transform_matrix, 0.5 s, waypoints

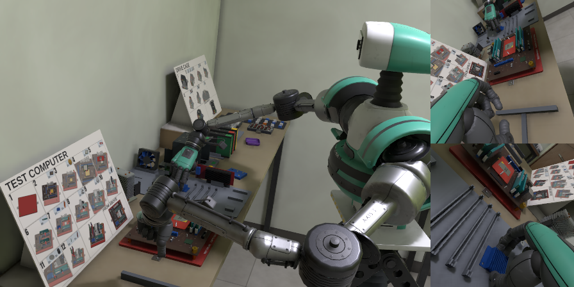R 528 -405 843, 17 -4 -98, 30 96 2, 33, tips 15 22 124, 23 70 125, 6 70 125, -10 40 64, -21 39 58. L 526 194 967, 0 0 -100, -18 98 0, 8, tips 18 -30 107, 18 -64 108, 7 -44 74, -10 -41 66, -22 -39 60. Base. Camera 434 1057 1565, -1 -94 -35, -99 -3 10
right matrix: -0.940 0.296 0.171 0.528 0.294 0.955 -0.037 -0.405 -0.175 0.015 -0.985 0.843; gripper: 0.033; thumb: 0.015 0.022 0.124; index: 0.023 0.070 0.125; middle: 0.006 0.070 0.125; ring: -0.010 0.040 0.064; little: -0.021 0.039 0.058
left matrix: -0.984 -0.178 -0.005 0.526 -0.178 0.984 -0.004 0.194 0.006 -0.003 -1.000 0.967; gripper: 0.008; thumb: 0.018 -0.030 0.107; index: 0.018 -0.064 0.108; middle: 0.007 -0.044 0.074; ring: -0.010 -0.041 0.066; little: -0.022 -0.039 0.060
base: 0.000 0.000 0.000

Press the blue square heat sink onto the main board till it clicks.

right matrix: -0.940 0.296 0.171 0.527 0.294 0.955 -0.037 -0.405 -0.174 0.015 -0.985 0.858; gripper: 0.015; thumb: 0.018 0.055 0.112; index: 0.021 0.052 0.120; middle: 0.005 0.054 0.119; ring: -0.010 0.040 0.058; little: -0.021 0.040 0.054
left thumb: 0.018 -0.030 0.106; little: -0.021 -0.039 0.059
